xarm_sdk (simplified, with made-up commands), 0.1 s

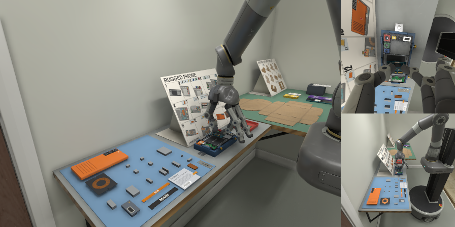R 442 4 874, 2 3 -100, -100 1 -2, 13, tips 0 -19 176, 30 106 172, 0 18 178, -30 100 174. Base. Camera 131 664 1183, 61 -72 -33, -76 -65 -1
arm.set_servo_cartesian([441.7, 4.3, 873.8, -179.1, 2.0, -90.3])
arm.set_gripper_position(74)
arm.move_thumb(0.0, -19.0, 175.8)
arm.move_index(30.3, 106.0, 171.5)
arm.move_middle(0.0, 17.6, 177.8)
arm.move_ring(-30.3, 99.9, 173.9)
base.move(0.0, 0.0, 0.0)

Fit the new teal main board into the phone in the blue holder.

arm.set_servo_cartesian([435.3, -33.0, 868.8, -179.8, 0.4, -92.7])
arm.set_gripper_position(0)
arm.move_thumb(0.0, -14.5, 174.4)
arm.move_index(30.3, 111.2, 167.7)
arm.move_middle(0.0, 10.7, 175.8)
arm.move_ring(-30.3, 100.3, 173.3)
base.move(0.2, 0.0, 0.0)
